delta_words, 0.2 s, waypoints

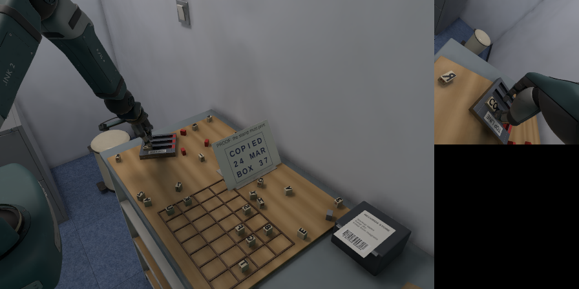R -268 590 873, 25 97 -1, -11 4 99, 15, tips 15 26 125, 15 67 126, 7 44 74. Base. Camera 655, -4 58 81, 100 6 0

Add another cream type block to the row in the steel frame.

R right 77 up 13 away 50 tipaway 1 cw 22 tipleft 11 close 1t500500500i500500500m500500500 B500500500
